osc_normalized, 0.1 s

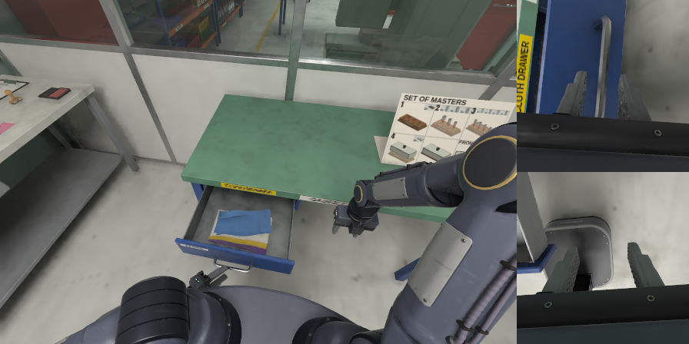R 396 -212 918, 1 0 -100, 0 -100 0, 54. L 245 178 740, 74 -57 -35, -42 0 -91, 36. Base. Head 10 50. Camera 47 14 1585, 63 11 -77, 17 -98 0

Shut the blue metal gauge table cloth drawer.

[0.000, 0.000, 0.000, 0.000, 0.000, 0.000, 0.01, 0.020, -0.008, -0.006, 0.000, 0.000, 0.000, 0.35, 0.000, 0.000, 0.000, 0.000, 0.000]
